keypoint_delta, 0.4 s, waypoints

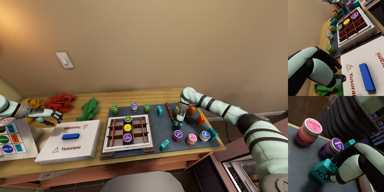R 227 565 332, 0 100 0, -51 0 -86, 18, tips 13 22 105, 18 52 106, 3 52 106. L -454 442 263, 0 100 0, -86 0 -52, 15, tips 13 -25 104, 18 -53 106, 3 -54 105. Base. Camera 646, 0 69 72, 100 -1 0

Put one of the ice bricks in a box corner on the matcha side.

R500496500490500486508500515t502518494i499489496m501496498 L500500500504500503496500498t500501500i500499500m499500500 B500500500
